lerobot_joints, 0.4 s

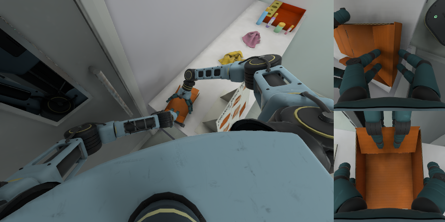R joints 66 42 -109 72 118 -61 -27, 400 -194 50, -35 39 -85, 74 68 1, 112, tips 19 -84 120, 19 82 121, -19 85 119, -19 -84 120. L joints 43 6 -98 87 22 -60 51, 338 -130 44, 30 -32 -90, -62 65 -44, 35, tips 18 26 131, 19 -26 132, -19 -26 132, -19 25 131. Torso joints 840. Base. Head -17 66. Camera 109 -18 717, 39 -12 -91, -30 -95 0
{"right_j1.pos": 66.0, "right_j2.pos": 41.7, "right_j3.pos": -108.8, "right_j4.pos": 72.3, "right_j5.pos": 117.7, "right_j6.pos": -60.7, "right_j7.pos": -26.7, "right_grip.pos": 100, "right_thumb_x.pos": 18.7, "right_thumb_y.pos": -84.1, "right_thumb_z.pos": 120.2, "right_index_x.pos": 18.6, "right_index_y.pos": 82.2, "right_index_z.pos": 120.7, "right_middle_x.pos": -18.6, "right_middle_y.pos": 84.9, "right_middle_z.pos": 119.4, "right_ring_x.pos": -18.6, "right_ring_y.pos": -84.4, "right_ring_z.pos": 119.6, "left_j1.pos": 43.0, "left_j2.pos": 5.6, "left_j3.pos": -98.5, "left_j4.pos": 87.3, "left_j5.pos": 22.2, "left_j6.pos": -60.4, "left_j7.pos": 51.5, "left_grip.pos": 32, "left_thumb_x.pos": 18.5, "left_thumb_y.pos": 25.8, "left_thumb_z.pos": 131.4, "left_index_x.pos": 18.6, "left_index_y.pos": -25.8, "left_index_z.pos": 131.6, "left_middle_x.pos": -18.6, "left_middle_y.pos": -25.7, "left_middle_z.pos": 131.6, "left_ring_x.pos": -18.6, "left_ring_y.pos": 25.3, "left_ring_z.pos": 131.3, "t1.pos": 840.0, "forward.pos": 0.0, "left.pos": 0.0, "turn_left.pos": 0.0, "pan.pos": -17.3, "tilt.pos": 66.0}

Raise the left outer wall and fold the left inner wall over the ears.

{"right_j1.pos": 65.1, "right_j2.pos": 40.8, "right_j3.pos": -108.5, "right_j4.pos": 70.4, "right_j5.pos": 118.1, "right_j6.pos": -61.0, "right_j7.pos": -27.7, "right_grip.pos": 100, "right_thumb_x.pos": 17.9, "right_thumb_y.pos": -84.2, "right_thumb_z.pos": 119.8, "right_index_x.pos": 18.6, "right_index_y.pos": 83.6, "right_index_z.pos": 119.6, "right_middle_x.pos": -18.6, "right_middle_y.pos": 85.2, "right_middle_z.pos": 119.2, "right_ring_x.pos": -18.6, "right_ring_y.pos": -84.2, "right_ring_z.pos": 119.2, "left_j1.pos": 42.9, "left_j2.pos": 8.0, "left_j3.pos": -98.3, "left_j4.pos": 91.8, "left_j5.pos": 18.2, "left_j6.pos": -60.3, "left_j7.pos": 53.7, "left_grip.pos": 31, "left_thumb_x.pos": 18.5, "left_thumb_y.pos": 25.0, "left_thumb_z.pos": 130.8, "left_index_x.pos": 18.6, "left_index_y.pos": -25.1, "left_index_z.pos": 131.6, "left_middle_x.pos": -18.6, "left_middle_y.pos": -23.7, "left_middle_z.pos": 131.1, "left_ring_x.pos": -18.6, "left_ring_y.pos": 25.6, "left_ring_z.pos": 131.2, "t1.pos": 839.7, "forward.pos": 0.1, "left.pos": -0.1, "turn_left.pos": 0.0, "pan.pos": -17.2, "tilt.pos": 65.8}
